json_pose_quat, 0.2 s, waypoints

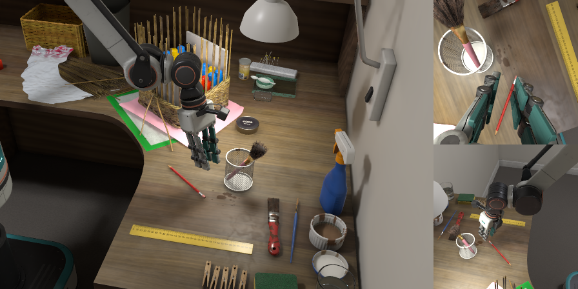R 740 67 866, 24 -10 -97, -54 -84 -5, 27. Camera 905 -893 1661, -11 78 -61, 98 17 4
{"arm": {"position": [0.740, 0.067, 0.866], "rotation": [0.015, 0.950, -0.283, 0.131], "gripper": 0.027}}

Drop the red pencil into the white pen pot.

{"arm": {"position": [0.731, 0.058, 0.847], "rotation": [0.006, 0.947, -0.314, 0.064]}}
